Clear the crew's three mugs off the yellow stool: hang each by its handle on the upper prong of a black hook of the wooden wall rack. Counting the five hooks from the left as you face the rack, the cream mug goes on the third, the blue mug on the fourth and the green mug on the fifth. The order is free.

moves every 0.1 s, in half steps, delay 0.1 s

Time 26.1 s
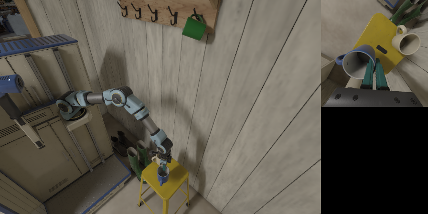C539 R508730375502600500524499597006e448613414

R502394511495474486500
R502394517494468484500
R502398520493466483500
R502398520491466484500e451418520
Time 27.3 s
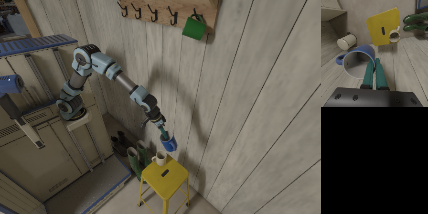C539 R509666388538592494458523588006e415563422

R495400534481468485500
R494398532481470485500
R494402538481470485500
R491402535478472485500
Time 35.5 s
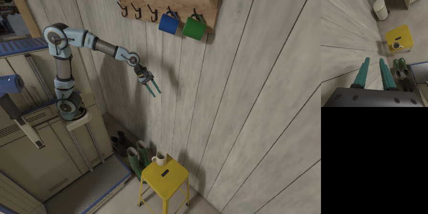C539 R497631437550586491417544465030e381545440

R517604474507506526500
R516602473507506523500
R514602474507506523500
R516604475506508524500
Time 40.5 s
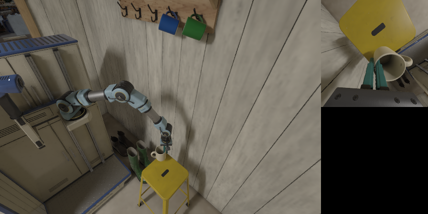C539 R510738411501600500400501498005e449611421

R467404532499536501500
R465404536500538500500
R464406538500538503500
R465406536500538503500e456426547
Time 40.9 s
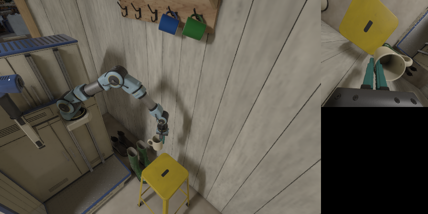C539 R504718418501600500403501525005e442592429

R465406536500538503500e453430547
R465406536500538500500e449432542
R465406536500538500500e444436539
R465406536500536503500
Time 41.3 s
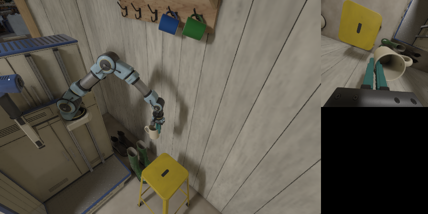C539 R497698426501600500414501552005e431576439

R465406536500536503500
R465406536500538500500
R465406536500538500500
R467408535500536500500
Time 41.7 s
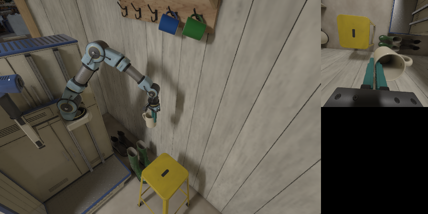C539 R490678434501600499432501573005e418564446

R470412532500536497500
R471416531499534490500
R473420530499532484500
R477422528500530482500
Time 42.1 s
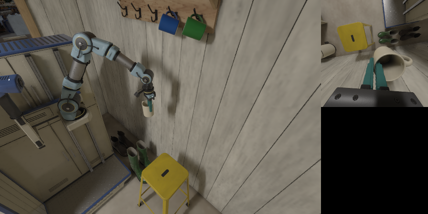C539 R483660441506600498453505588005e403554450

R479424527500530479500
R479424527501530477500
R477424528503528476500
R479424527504528478500
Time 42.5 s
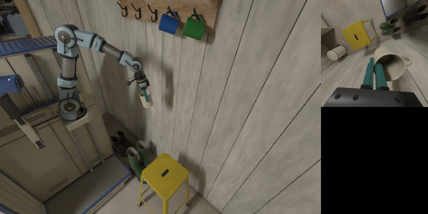C539 R479644447522597495476510596005e385546449

R479424527506528476500
R479424527507528478500
R479422527508528476500
R479422527510528475500
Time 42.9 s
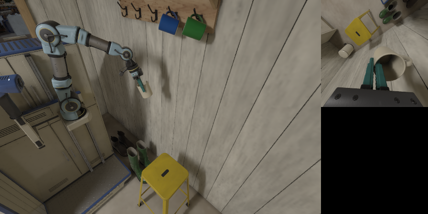C539 R474628453537593493498509600005e368542443

R477422528510528475500
R479424527510528475500
R479424527513526475500
R479422527514524474500
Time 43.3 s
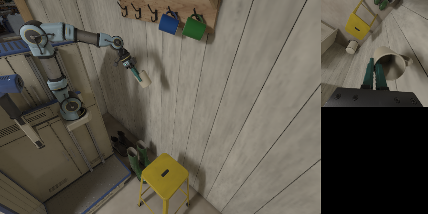C539 R470612459552585489519501598005e355541435

R477422528514524474500e459504469
R477422528516524473500e465504472
R477422528517522474500
R479420527517522474500
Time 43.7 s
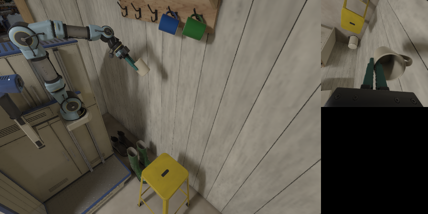C539 R465595465566574488535485593005e346542428

R479422527519522473500
R481420527519520473500
R487420525519518473500
R500418521520516471500
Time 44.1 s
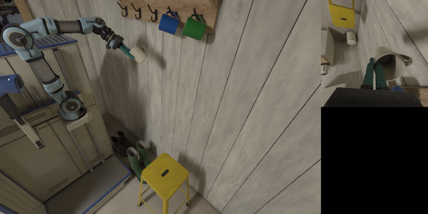C539 R461579471577562486544466583005e340542426

R507416517521516473500
R513414515523516472500
R516414515523514472500e507498507
R518412514523514472500e509498508
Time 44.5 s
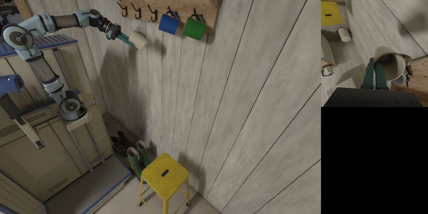C539 R463561475586548484544444570005e338543428

R518414514523512472500
R516418512520510474500
R513422512518506478500
R511442509511504485500
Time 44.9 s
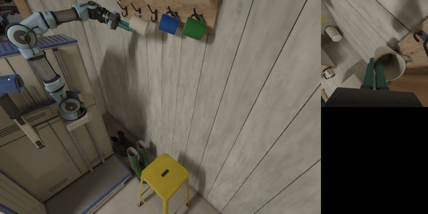C539 R466543478593534483537427557005e341542431

R507460507506502492500
R503480503
R501492499500500497500
hold
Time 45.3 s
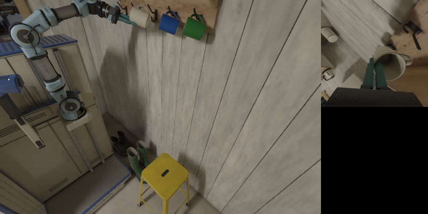C539 R468536479594530483535423553005e343542433

R499498499500500497500
hold
hold
hold
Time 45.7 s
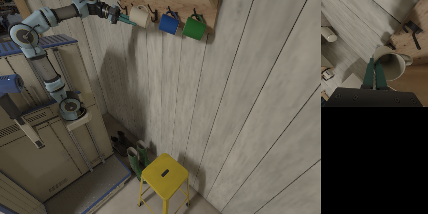C539 R468536479594529483534422553005e342542432

hold
hold
R499496499
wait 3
R504486507501500499500
R509474519503502497500
R516464534506502498500
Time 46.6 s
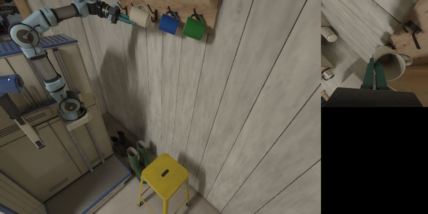C539 R468535480594529483534422553005e343542433

R520462544506500498500
R523478544
R525500540503500497500
R522518531
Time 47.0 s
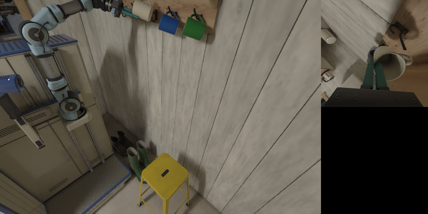C539 R472529488594529483534420550005e352541439

R517526525
R514530519
R513530515
R514526509
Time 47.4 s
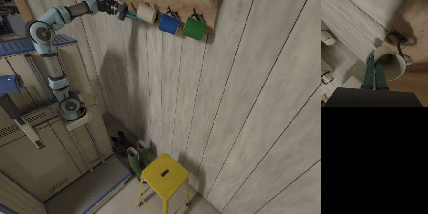C539 R476535494594529483533420550005e356541442

R511524506
R510522505
R507518505
R505512503
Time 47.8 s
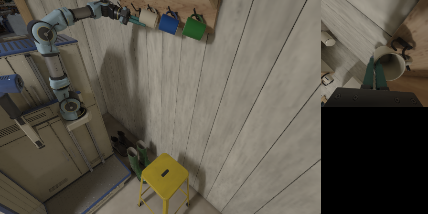C539 R479541496594529484533420550005e358541443

R504506502
hold
R500500500
hold
